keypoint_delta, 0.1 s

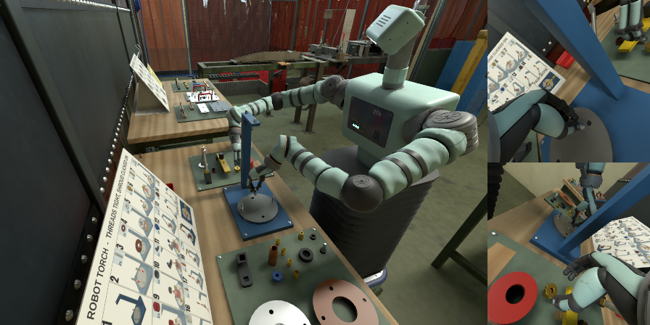R -21 558 872, 0 100 0, -1 0 -100, 37, tips 13 14 104, 20 64 105, 5 64 105. L 53 549 662, 1 100 0, 98 -1 22, 0, tips 14 -33 104, 20 -45 105, 4 -46 105. Base. Camera 624, 1 55 84, 100 -1 0

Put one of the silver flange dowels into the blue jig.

R500500500500500495500500504t500501500i500500500m500500500 L493512507493500499502500500t499490496i499505498m500506497 B500500500
